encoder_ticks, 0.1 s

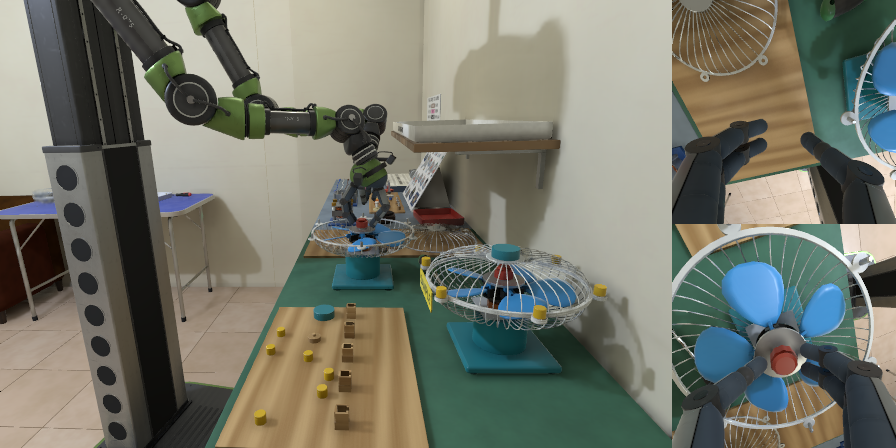R joints -30 26 61 -19 -61 -140, 583 46 160, -15 2 -99, -99 7 15, 35, tips 0 -27 145, 12 26 146, -12 25 146. L joints 13 19 72 38 -105 72, 557 267 173, 0 -1 -100, -18 -98 1, 36, tips 0 27 146, 12 -26 146, -12 -26 147. Torso joints 831. Base. Camera 764 -911 407, -24 94 -25, 97 24 -3
1707,2339,2740,1826,1356,457,35,0,-27,145,12,26,146,-12,25,146,2200,2265,2862,2480,848,2868,36,0,27,146,12,-26,146,-12,-26,147,831,0,0,2048

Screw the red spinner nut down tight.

1723,2326,2761,1971,1417,151,28,0,-23,145,12,22,146,-12,21,146,2200,2265,2862,2479,848,2868,35,0,27,146,12,-25,146,-12,-25,147,831,0,0,2048
